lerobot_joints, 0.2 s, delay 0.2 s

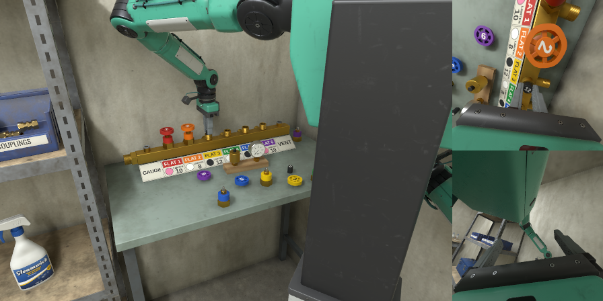R joints -39 1 -19 121 116 -88 50, 158 25 331, -13 79 60, 90 -16 41, 110. L joints 36 88 -75 96 83 -52 -23, 384 619 124, 0 0 -100, 55 83 0, 18. Torso joints 880. Base. Camera -581 -16 609, 77 45 -45, 49 -87 -2
{"right_j1.pos": -38.7, "right_j2.pos": 1.1, "right_j3.pos": -18.9, "right_j4.pos": 121.3, "right_j5.pos": 116.4, "right_j6.pos": -87.6, "right_j7.pos": 49.9, "right_grip.pos": 100, "left_j1.pos": 36.5, "left_j2.pos": 87.8, "left_j3.pos": -75.2, "left_j4.pos": 96.0, "left_j5.pos": 82.5, "left_j6.pos": -51.9, "left_j7.pos": -22.8, "left_grip.pos": 17, "t1.pos": 879.6, "forward.pos": 0.0, "left.pos": 0.0, "turn_left.pos": 0.0}

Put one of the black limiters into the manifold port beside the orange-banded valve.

{"right_j1.pos": -38.7, "right_j2.pos": 1.1, "right_j3.pos": -18.9, "right_j4.pos": 121.3, "right_j5.pos": 116.4, "right_j6.pos": -87.6, "right_j7.pos": 50.0, "right_grip.pos": 100, "left_j1.pos": 36.4, "left_j2.pos": 87.6, "left_j3.pos": -75.2, "left_j4.pos": 95.9, "left_j5.pos": 82.6, "left_j6.pos": -51.8, "left_j7.pos": -22.9, "left_grip.pos": 53, "t1.pos": 879.6, "forward.pos": 0.1, "left.pos": -0.1, "turn_left.pos": 0.0}
